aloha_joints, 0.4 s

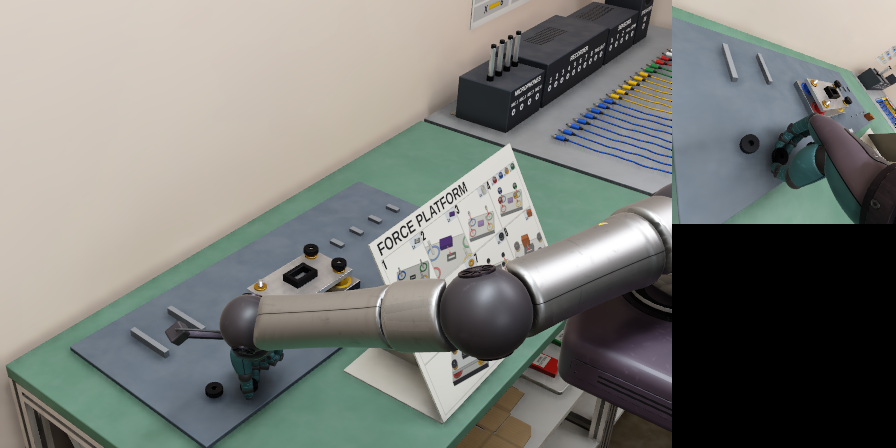R joints -73 88 -63 67 37 52 80, 565 309 26, 0 1 -100, 64 -77 -1, 20, tips 15 29 124, 24 63 126, 6 63 125, -10 40 62, -21 39 56. Torso joints 774. Base. Camera -165 1018 951, 53 -66 -53, -78 -62 1
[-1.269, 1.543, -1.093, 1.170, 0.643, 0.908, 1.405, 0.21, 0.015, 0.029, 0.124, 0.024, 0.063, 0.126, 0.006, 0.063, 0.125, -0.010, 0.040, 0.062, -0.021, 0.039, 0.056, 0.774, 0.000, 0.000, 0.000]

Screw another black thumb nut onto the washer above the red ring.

[-1.283, 1.357, -1.083, 1.360, 0.598, 0.759, 1.132, 0.05, 0.017, 0.044, 0.120, 0.022, 0.053, 0.123, 0.006, 0.056, 0.122, -0.010, 0.041, 0.058, -0.021, 0.039, 0.054, 0.774, 0.000, 0.000, 0.000]
